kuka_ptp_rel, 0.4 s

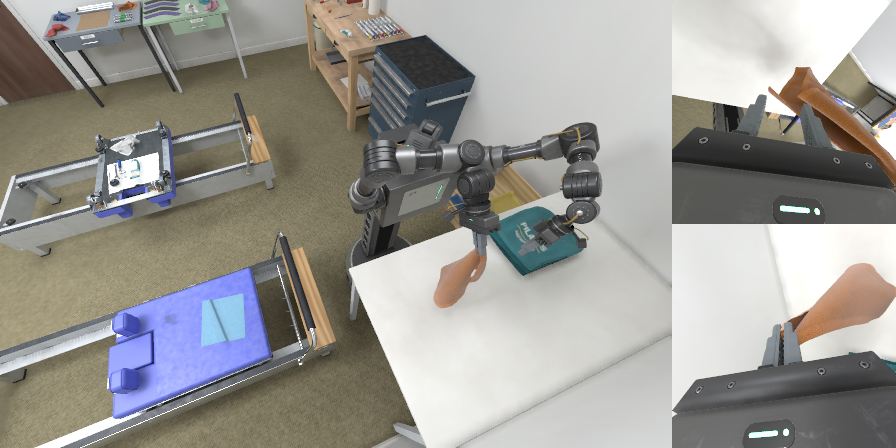R joints 160 9 -108 98 -73 27 90, 494 -74 1325, 64 -2 -76, -76 2 -64, 3. L joints 140 35 -119 98 -51 51 10, 508 171 1183, -1 -47 -88, 33 -84 44, 48. Torso joints 673. Base. Camera 705 -607 2081, -51 18 -84, 36 93 -2

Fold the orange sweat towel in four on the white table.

R: PTP_REL {A1 0.07, A2 0.29, A3 0.05, A4 0.31, A5 0.00, A6 -0.05, A7 0.08}
R: GRIP(4.4)
L: PTP_REL {A1 -0.64, A2 3.01, A3 -0.05, A4 0.65, A5 -1.62, A6 -0.29, A7 3.57}
L: GRIP(44.1)
